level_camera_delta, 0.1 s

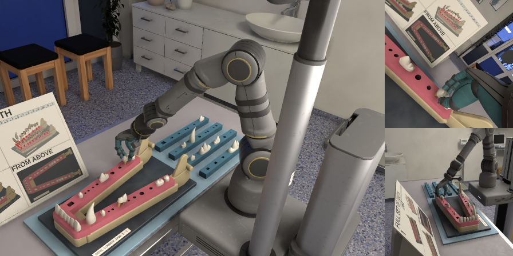R -169 697 897, 0 100 0, -84 0 54, 15, tips 13 23 105, 20 51 105, 6 51 104. Base. Camera 1608, 4 54 84, 100 -7 0

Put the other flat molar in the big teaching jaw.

R500507500500500500485t500505499i500497499m500498499
